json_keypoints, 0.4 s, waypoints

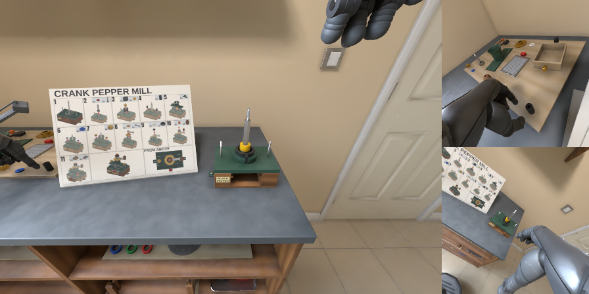R 304 -87 385, -3 0 -100, 100 0 -3, 96, tips 15 -12 123, 21 106 124, 4 106 125, -13 107 122, -28 104 102. L 625 598 59, 23 -13 -96, -49 -87 0, 15, tips 15 -26 124, 16 -69 125, 6 -43 74, -10 -40 66, -21 -39 60. Base. Head 0 17. Camera 215 2 368, 86 0 -52, 0 -100 0
{"right": {"points": [307.3, -87.3, 505.4, 246.2, -87.4, 387.0, 362.1, -87.4, 383.9], "thumb": [15.0, -12.0, 123.1], "index": [21.1, 105.6, 124.2], "middle": [4.0, 106.3, 125.3], "ring": [-12.5, 106.7, 121.6], "little": [-28.1, 104.4, 102.2]}, "left": {"points": [597.5, 613.1, 174.3, 616.6, 582.3, 58.6, 633.9, 613.0, 58.6], "thumb": [15.2, -25.7, 124.1], "index": [15.5, -68.9, 125.0], "middle": [6.4, -43.0, 73.8], "ring": [-9.9, -40.2, 66.3], "little": [-21.1, -39.3, 59.6]}, "base": [0.0, 0.0, 0.000], "head": [-0.001, 0.297]}

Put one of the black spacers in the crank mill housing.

{"right": {"points": [306.7, -87.0, 505.6, 245.6, -87.1, 387.2, 361.5, -87.2, 384.1], "thumb": [14.9, -12.0, 123.1]}, "left": {"points": [610.2, 599.4, 185.1, 629.4, 568.6, 69.4, 646.7, 599.2, 69.5], "thumb": [15.4, -25.6, 124.1], "index": [15.5, -68.7, 124.9], "middle": [6.3, -43.4, 73.7], "ring": [-9.9, -40.2, 66.4], "little": [-20.8, -39.3, 59.7]}, "head": [0.000, 0.299]}
